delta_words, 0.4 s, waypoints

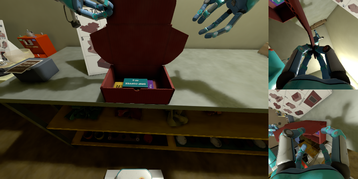R 224 47 356, -70 70 11, 38 50 -78, 60, tips 0 -37 123, 36 0 123, 0 36 123, -36 0 123. L -73 1 351, 95 29 8, -18 32 93, 1, tips 0 8 123, 9 0 123, 0 -6 123, -13 0 124. Base. Head 0 43. Camera 269, 0 68 73, 100 0 0

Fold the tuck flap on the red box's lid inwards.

R right 0 open 1t500500500i500500500m500500500r500500501 L down 13 near 10 tipaway 18 cw 1 close 1t500477484i467500472m500530473r536500471 B500500500
